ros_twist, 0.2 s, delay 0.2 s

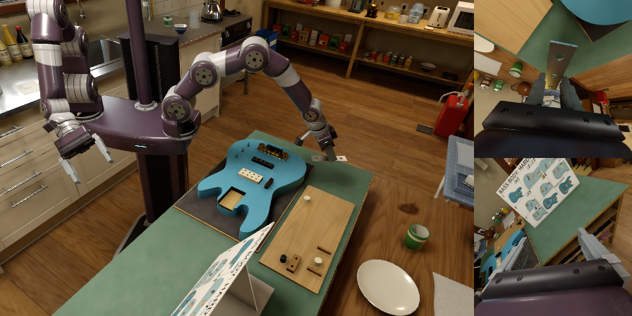R 378 43 1089, 48 72 -49, 64 -68 -37, 94. L -33 753 990, -13 51 -85, -97 -25 0, 31. Base. Camera 965 549 1684, -78 -12 -61, -20 98 6

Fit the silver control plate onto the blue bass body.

right_twist: {linear: {x: -0.011, y: 0.005, z: 0.004}, angular: {x: 0.00, y: 0.00, z: 0.00}}
right_gripper: {position: 0.094}
left_twist: {linear: {x: -0.009, y: 0.005, z: -0.005}, angular: {x: -0.01, y: -0.01, z: 0.00}}
left_gripper: {position: 0.000}
cmd_vel: {linear: {x: 0.030, y: -0.024}, angular: {z: 0.05}}
